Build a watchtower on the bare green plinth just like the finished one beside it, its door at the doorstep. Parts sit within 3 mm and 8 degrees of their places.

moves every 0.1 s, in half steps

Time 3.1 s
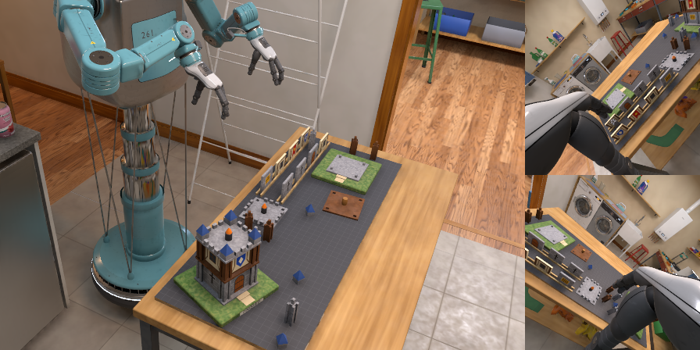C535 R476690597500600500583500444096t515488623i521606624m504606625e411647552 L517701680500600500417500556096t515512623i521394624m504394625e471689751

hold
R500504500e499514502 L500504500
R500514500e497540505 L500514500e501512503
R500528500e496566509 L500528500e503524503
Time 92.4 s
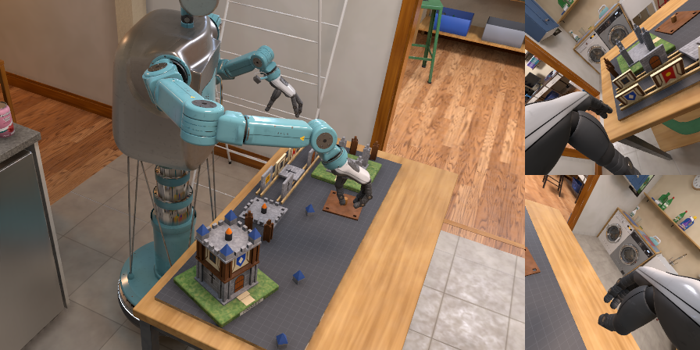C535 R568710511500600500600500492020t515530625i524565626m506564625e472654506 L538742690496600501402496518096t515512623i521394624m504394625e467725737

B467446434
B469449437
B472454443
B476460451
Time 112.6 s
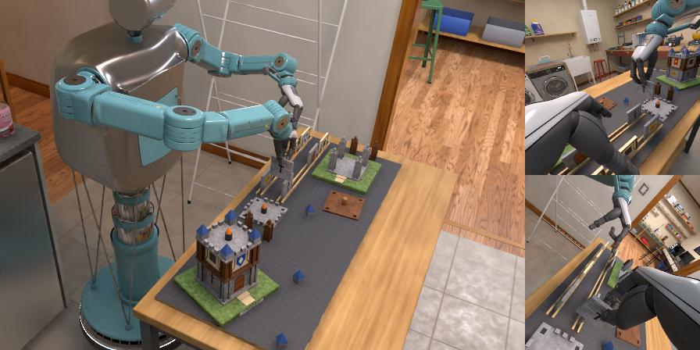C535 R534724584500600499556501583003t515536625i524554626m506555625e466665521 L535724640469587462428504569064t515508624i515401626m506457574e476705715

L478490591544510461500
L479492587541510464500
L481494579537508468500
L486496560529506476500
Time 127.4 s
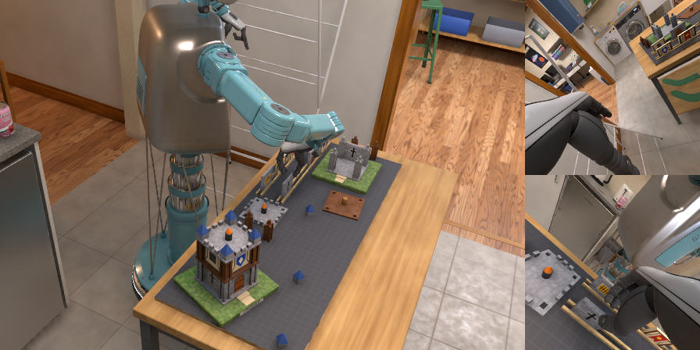C535 R541742595500600501411500546021t515528624i523565625m507565625e520668539 L488710774500600500400500508064t515508624i515400626m506457574e407703772

hold
hold
R500500500
hold
R501504498500498500500
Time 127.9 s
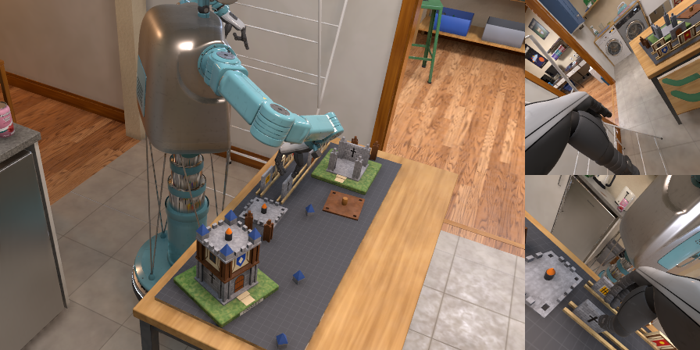C535 R540743594500600500411500545021t515528624i523565625m507565625e520669539 L488710774500600500400500508064t515508624i515400626m506457574e407703772

R503512497
R503522499
R500528500
R500526500
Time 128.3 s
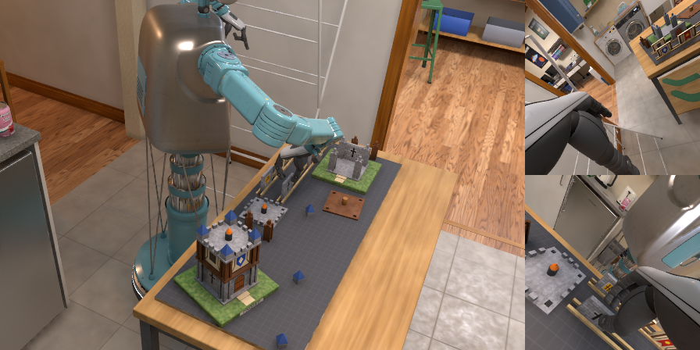C535 R540747594500600500411500545021t515528624i523565625m507565625e521669540 L488710774500600500400500508064t515508624i515400626m506457574e407703772

R501516498
R500508500
hold
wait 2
Rt500504500i500496500m500495500
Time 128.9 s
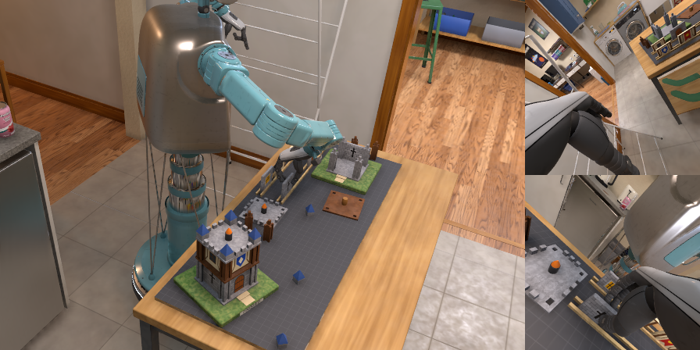C535 R540749594500600500411500545021t515528624i523565625m507565625e522670540 L488710774500600500400500508064t515508624i515400626m506457574e407703772

hold
Rt500504500i500495500m500494500
Rt500503500i500495500m500494500
Rt500503500i500495500m500494500
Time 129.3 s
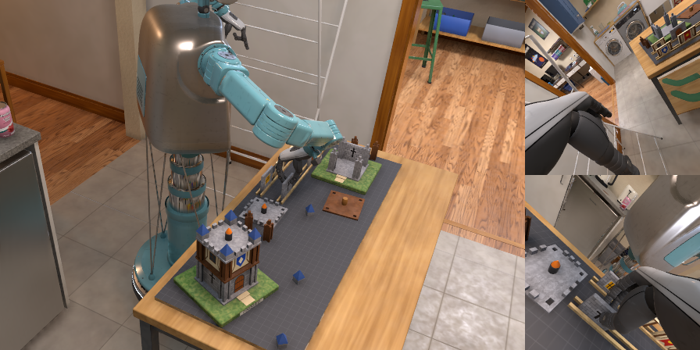C535 R540749594500600500411500545011t515533624i524559625m507558626e522670540 L488710774500600500400500508064t515508624i515400626m506457574e407703772

Rt500503500i500495500m500494500
Rt500504500i500495500m500494499
Rt500499500i500495500m500499499
Rt500502500i500499500m499498499
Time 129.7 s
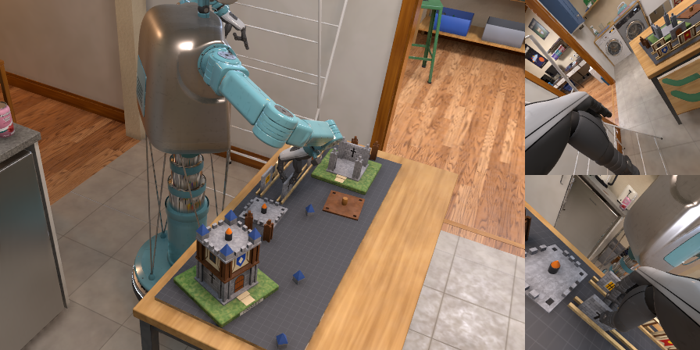C535 R540749594500600500411500545006t515533625i524554626m507554626e522670540 L488710774500600500400500508064t515508624i515400626m506457574e407703772

Rt501507498i500499499m499496498
Rt501512497i499498498m499495498
Rt501512496i499496498m500494497
R500496500i499495498m500493497
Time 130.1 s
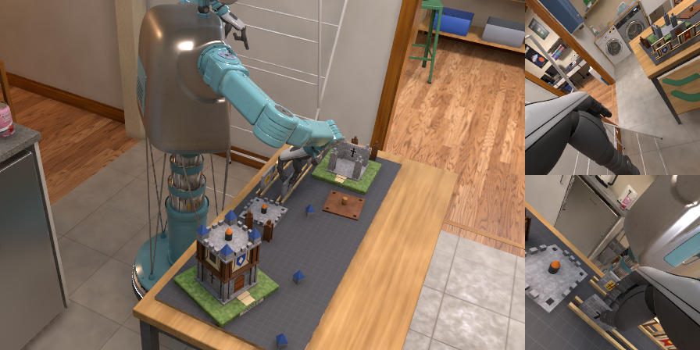C535 R540749594500600500411500545004t515535624i524554625m506554626e522670540 L488710774500600500400500508064t515508624i515400626m506457574e407703772

R500490500498500499500
R507474508
R521458521e517490510
R542446542e537490524
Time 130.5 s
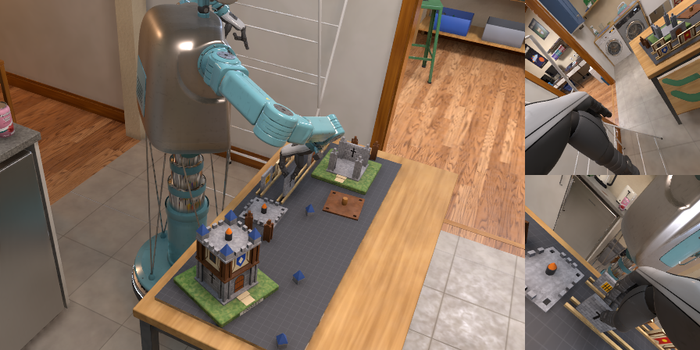C535 R542744596500600499411501545004t515535624i524554625m507553626e523669540 L488710773500600500400500508064t515508624i515400626m506457574e407703772

R563442560e559490540
R573442571e572488555
R576442575
R573442576
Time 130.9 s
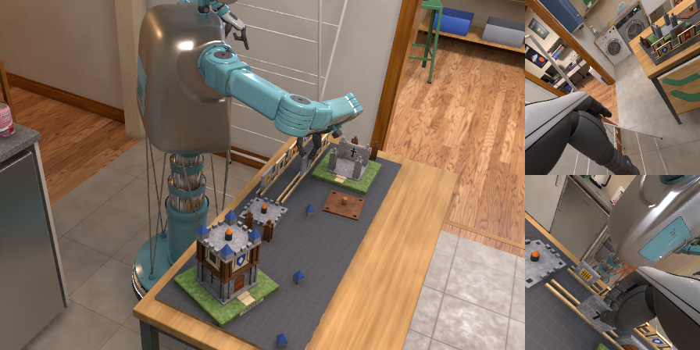C535 R557732609500600499410500545004t515535624i524554625m507553626e537666551 L488710774500600500400500507064t515508624i515400626m506457574e407703772

R573444576
R574444574
R576446575
R574456574e550482592
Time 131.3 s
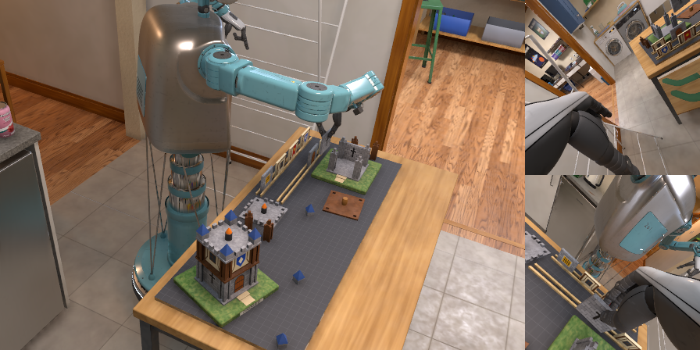C535 R573720625500600499411500545004t515535624i524554625m507553626e549664567 L488710774500600500400500507064t515508624i515400626m506457574e407703772

R574472574e546486601
R560500561e531498585
R538536537
R517550515
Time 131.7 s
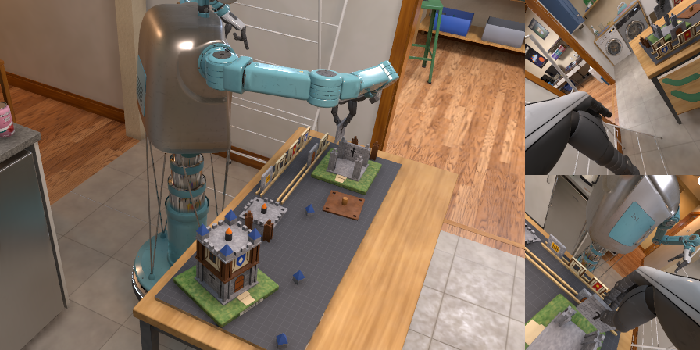C535 R585719638500600499410500545004t515535624i524554625m507553626e557663585 L488710774500600500400500508064t515508624i515400626m506457574e407703772

R505536503
R500516500
hold
hold
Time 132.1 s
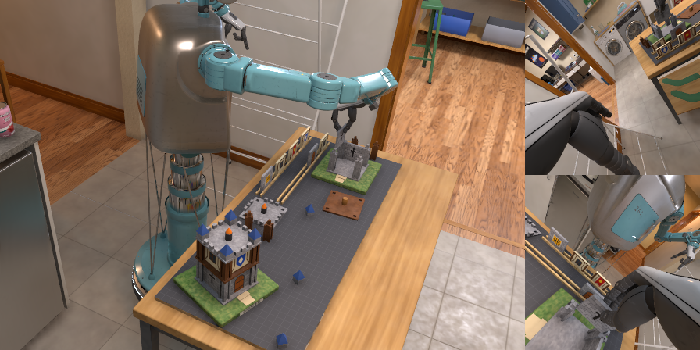C535 R586724638500600499411500545004t515535624i524554625m507553626e557666586 L488710774500600500400500508064t515508624i515400626m506457574e407703772

hold
R501502498504496500500
R498504499507492499500
R498508499
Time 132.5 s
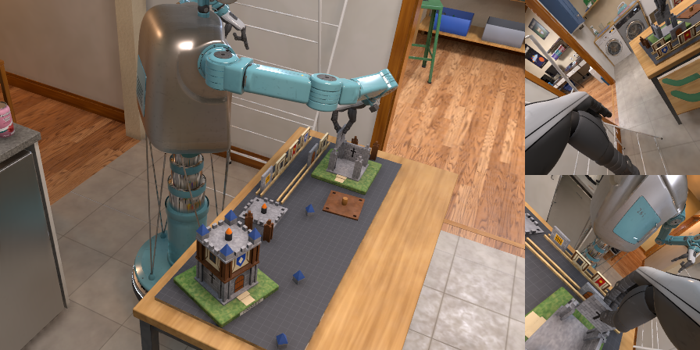C535 R585725638501600502409500542004t515535624i524554625m507553626e557666585 L488710774500600500400500508064t515508624i515400626m506457574e407703772

R500510500503498499500
R500510500
R500510500
hold
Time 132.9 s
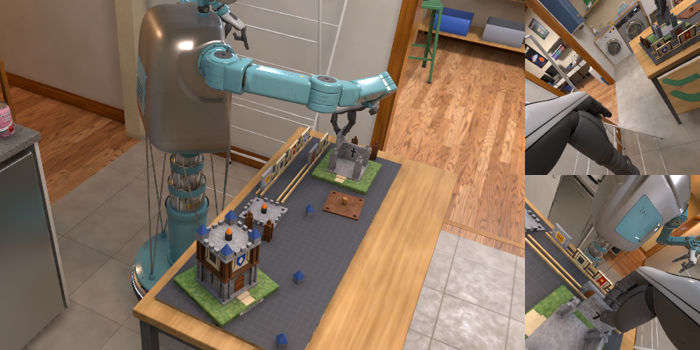C535 R586727638501600503409499541004t515535624i524554625m507553626e557668585 L488710774500600500400500508064t515508624i515400626m506457574e407703772

hold
hold
R500508500
R499518502
R499538502500502500500
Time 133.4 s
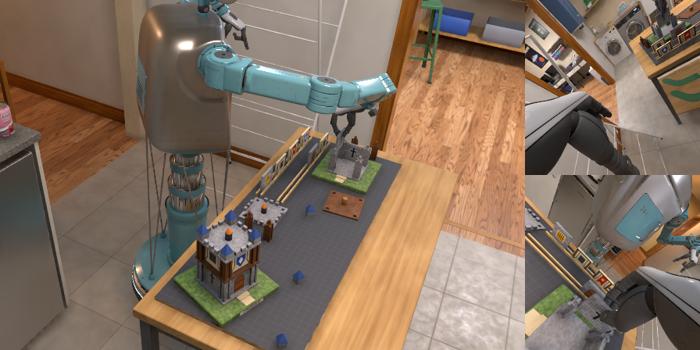C535 R585729638501600503409499541004t515535624i524554625m507553626e557669586 L488710774500600500400500508064t515508624i515400626m506457574e407703772

R500554500
R499562497e502524510
R500558500
R500540500
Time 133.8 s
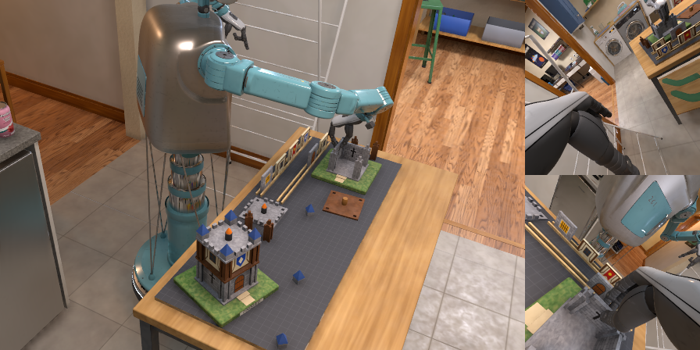C535 R585741638501600503409499542004t515535624i524554625m507553626e557674587 L488710774500600500400500508064t515508624i515400626m506457574e407703772

R500522500
R500508500
hold
hold
hold
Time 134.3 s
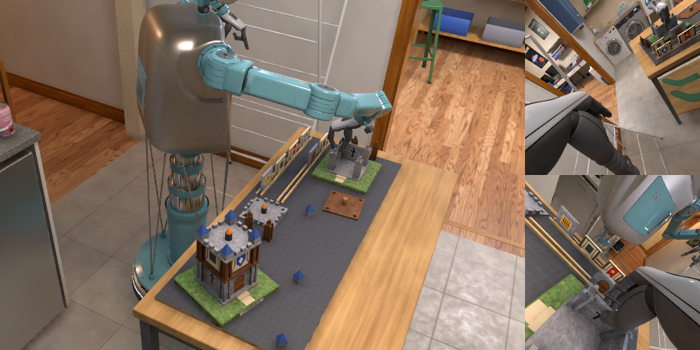C535 R585743638501600503409500542003t516535624i524554625m507553626e557675588 L488710774500600500400500508064t515508624i515400626m506457574e407703772

R500500500
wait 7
Rt500508498i499497499m499496498
Rt500502500i500499500m500499500
Rt500499500i500501500m500501500
Rt500499500i500501500m500501500
Rt500498500i500502500m500502500
Rt500498500i500503500m500503500
Rt500494500i500508500m500508500
Ri500508500m500510499
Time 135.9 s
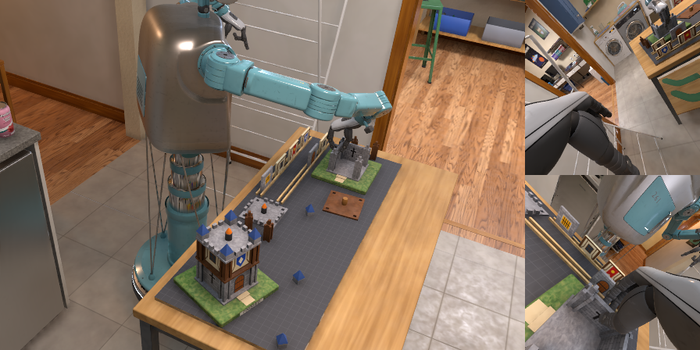C535 R585743638501600503409500542012t515531625i524559625m507558626e557675588 L488710774500600500400500508064t515508624i515400626m506457574e407703772

Rt500497500m499507499
Rt500501500
Rt500501500
hold
R500498500
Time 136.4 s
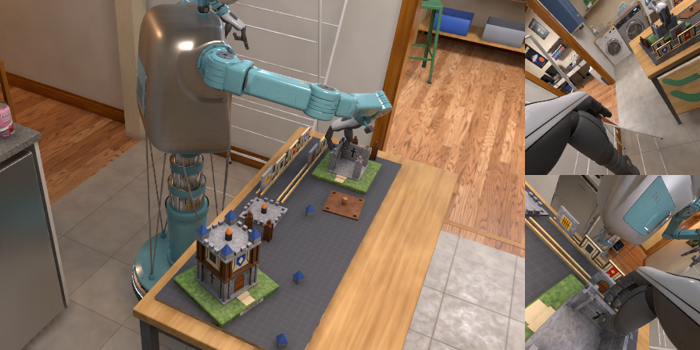C535 R585743638501600503409500542021t515529625i524564625m506565625e557675588 L488710774500600500400500508064t515508624i515400626m506457574e407703772

R500494500495500502500
R500482500492500503500
R499456502
R492436503
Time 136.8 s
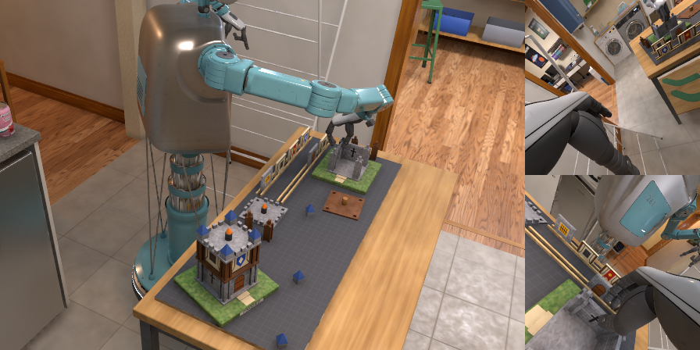C535 R585737638500600500409500542021t515529625i524564625m506565625e557673589 L488710774500600500400500508064t515508624i515400626m506457574e407703772

R475438506
R456462509500502500500
R440510514e491494467
R431550516500504500500
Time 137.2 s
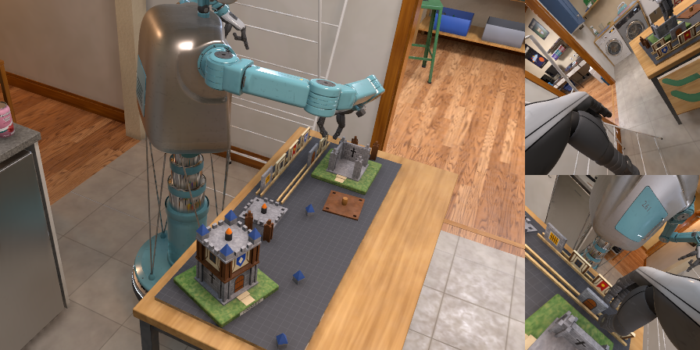C535 R575733641500600499410501543021t515529625i524564625m506565625e556669582 L488710774500600500400500508064t515508624i515400626m506457574e407703772

R433560515
R446550512
R466532506
R483516503
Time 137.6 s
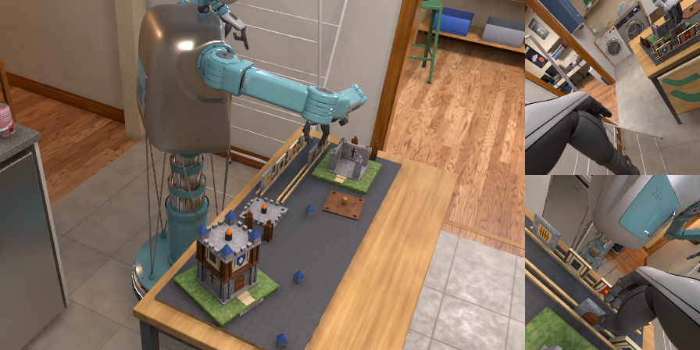C535 R565742643500600499410501544021t515529625i524564625m506565625e554673579 L488710774500600500400500508064t515508624i515400626m506457574e407703772

hold
hold
R500502500499502502500
R500510500
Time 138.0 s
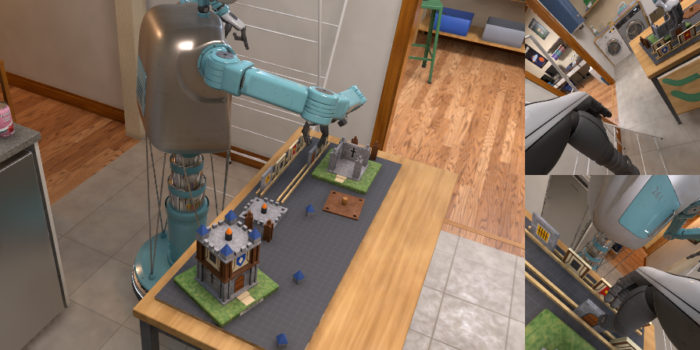C535 R565743643500600499411500545021t515529625i524564625m506565625e554674579 L488710774500600500400500508064t515508624i515400626m506457574e407703772

R500516500502502501500
R502524501
R503528499
R500522500
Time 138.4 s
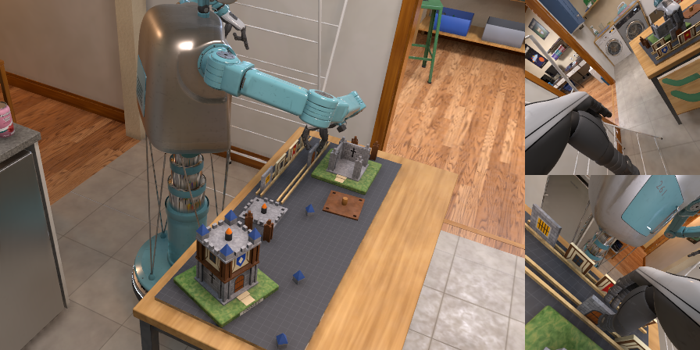C535 R565748643499600500411499546021t515529625i524564625m506565625e554676579 L488710774500600500400500508064t515508624i515400626m506457574e407703772

R500512500
hold
R500502500
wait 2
Rt500506500i500495500m500496500
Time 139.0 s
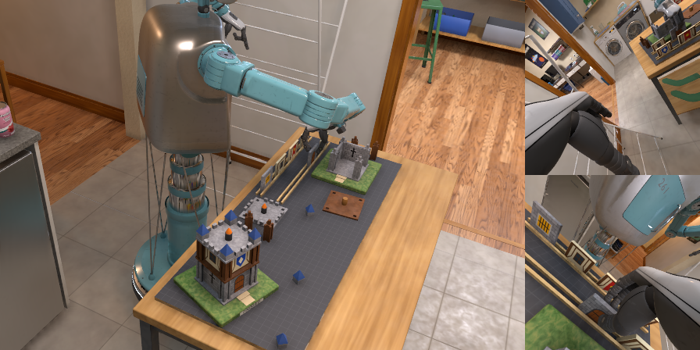C535 R565749643500600500411500546021t515529625i524564625m506565625e554677579 L488710774500600500400500508064t515508624i515400626m506457574e407703772

hold
Ri500495500m500496500
Rt500505500i500495500m500495500
Rt500505500i500495500
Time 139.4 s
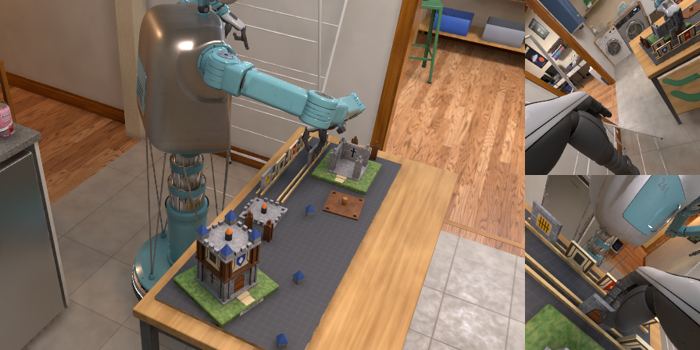C535 R565749643500600500411500546009t515535625i524558625m506560625e554677579 L488710774500600500400500508064t515508624i515400626m506457574e407703772

Rt500505500i500495500m500495500
Rt499500500i500499500m500495500
Rt500503499i499498499m500499500
Rt500508498i499497499m500499499
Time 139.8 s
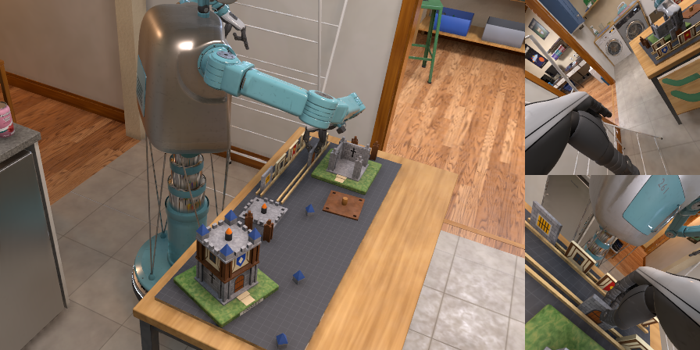C535 R565749643500600500411500546006t515535625i524556626m507556626e554677579 L488710774500600500400500508064t515508624i515400626m506457574e407703772

Rt501513496i499495498m500498498
R500496500t501513496i499494498m499496498
R500488500i498493498m499494498
R503468497498506499500e502476492
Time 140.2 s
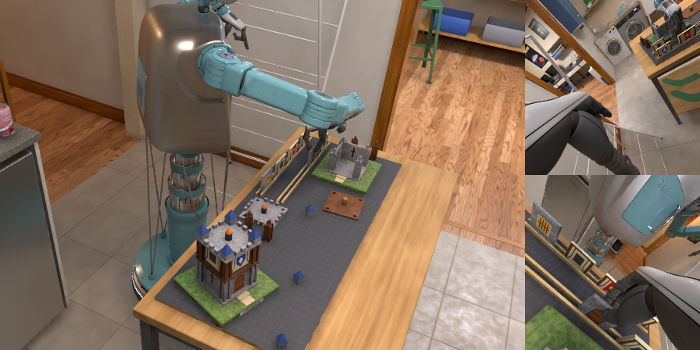C535 R565748643500600500411500546004t515538625i524556626m506557625e554677579 L488710774500600500400500508064t515508624i515400626m506457574e407703772

R510446493498516499500
R517430486500530500500m500495497
R528424478500548500500
R535424472500560500500
